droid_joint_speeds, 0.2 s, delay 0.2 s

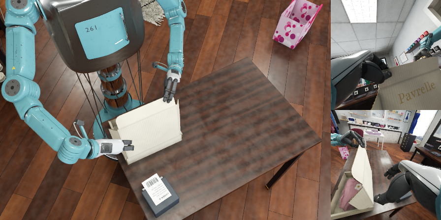R joints 67 28 -68 52 112 -71 -34, 521 -138 299, -42 28 -86, 58 82 -1, 66, tips 15 7 124, 21 88 126, 4 88 125. L joints -3 30 -27 106 17 15 28, 443 106 310, 64 -67 -39, -52 0 -85, 0, tips 19 -46 122, 21 -58 127, 4 -53 125. Torso joints 500. Base. Camera 1041 -193 1334, -46 23 -86, 48 88 -2

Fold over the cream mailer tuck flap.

[0.00, 0.01, 0.00, 0.01, 0.00, 0.00, 0.00, 0.30, 0.000, 0.000, 0.000, 0.000, 0.000, 0.000, 0.000, 0.000, 0.000, -0.02, -0.06, 0.00, -0.11, -0.05, 0.19, -0.07, 1.00, 0.000, 0.000, 0.000, 0.000, 0.000, 0.000, 0.000, 0.000, 0.000, 0.000, 0.000, 0.000, 0.00]
